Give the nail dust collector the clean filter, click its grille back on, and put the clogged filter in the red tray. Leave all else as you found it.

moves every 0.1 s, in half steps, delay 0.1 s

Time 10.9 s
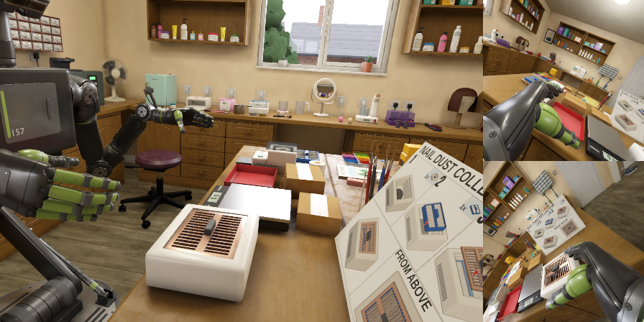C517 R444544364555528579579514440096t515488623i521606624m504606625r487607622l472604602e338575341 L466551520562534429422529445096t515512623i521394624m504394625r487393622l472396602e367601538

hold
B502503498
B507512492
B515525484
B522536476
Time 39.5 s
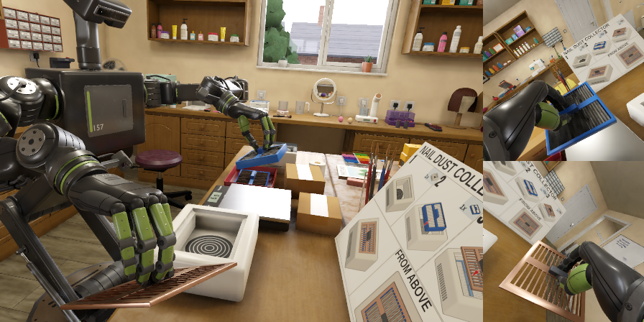C517 R478561331537584462582451471009t515533623i520556627m504557626r488549622l472551609e367552363 L518550449532591474412539526007t515464625i521442626m503442626r487448622l472446609e499521542

L454496405505494513500
L454498405505494515500i499509496e482486383
L454496407505494515500
L456494406507492515500
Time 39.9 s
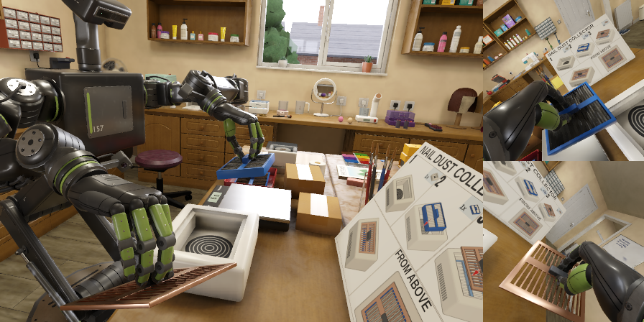C517 R478561331537584462582451471009t515533623i520556627m504557626r488549622l472551609e367552363 L508551427523595478407528524007t515464625i521442626m503442626r487448622l472446609e497519517

L456498406507492517500
L454498407507494515500e441480393
L457508410507494515500e435476404
L462518418505494513500e433490413
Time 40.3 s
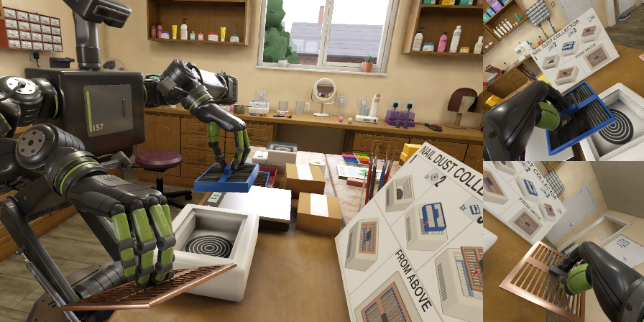C517 R478561331537584462582451471009t515533623i520556627m504557626r488549622l472551609e367552363 L498551406512598485403515520007t515465625i520442625m503443626r487448622l472446609e487516493

L473540440502494510500
L484560466501496506500
L493560487
L500550498
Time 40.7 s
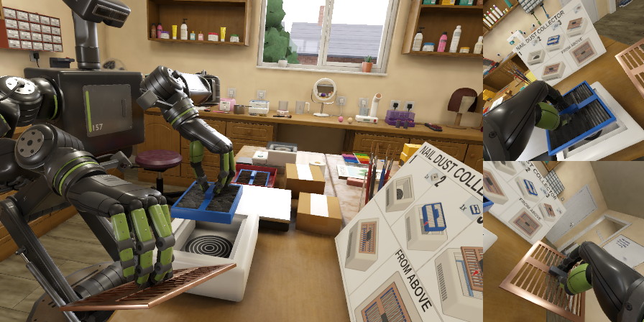C517 R478561330537584462582451471009t515533623i520556627m504557626r488549622l472551609e367551363 L492558393504599488402506517007t515465625i520442625m503443626r487448622l472446609e475518478

L500528502
Lt500486495i500508497
hold
hold
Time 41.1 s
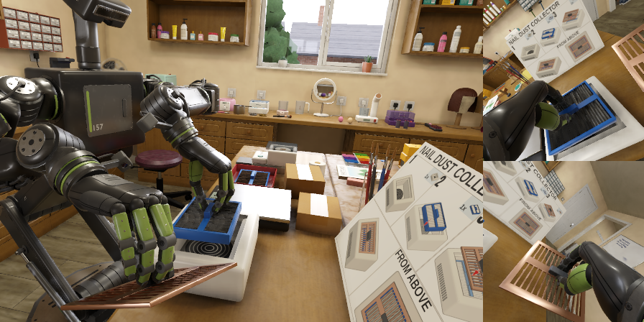C517 R478561331537584462582451471009t515533623i520556627m504557626r488549622l472551609e367551363 L491567392504599488402506516007t515465625i520442625m503443626r487448622l472446609e475523478

hold
hold
L499498504
L501498506
L501498506
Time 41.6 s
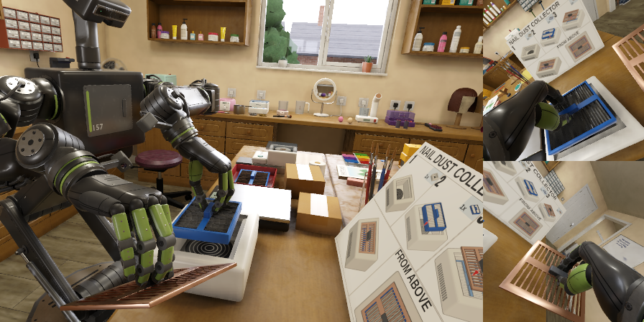C517 R478561331537584462582451471009t515533623i520556627m504557626r488549622l472551609e367551363 L491567392504599488402506516007t515465624i521442625m503443626r487448622l472446609e476523478

hold
hold
L500512500497502496500
L501524496495502493500
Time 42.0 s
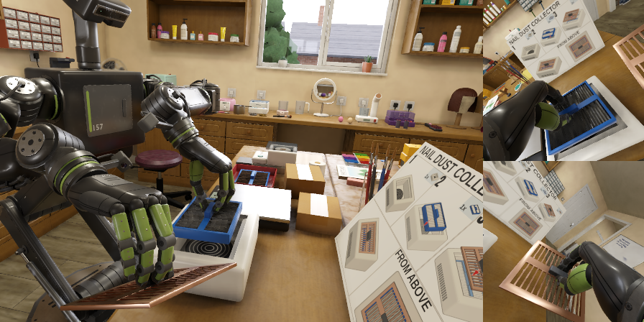C517 R478561331537584462582451471009t515533623i520556627m504557626r488549622l472551609e367551363 L492568392504599488402506517007t515465624i521442625m503443626r487448622l472446609e476523478

L501526496495502493500
L500520500495502495500
L497512505
L496504509500500500500
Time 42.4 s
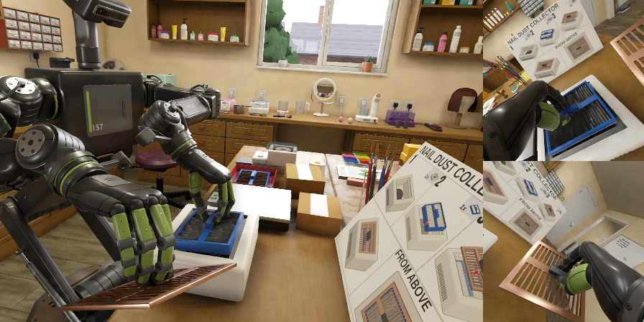C517 R478561331537584462582451471009t515533623i520556627m504557626r488549622l472551609e367551363 L492573391509598485402512518007t515465624i521442625m503443626r487448622l472446609e476526479

L496504509502500502500e499496496
Rt502512496i500488495 L499506504505500505500
L502510500505500507500
L502516500505500507500m501507497
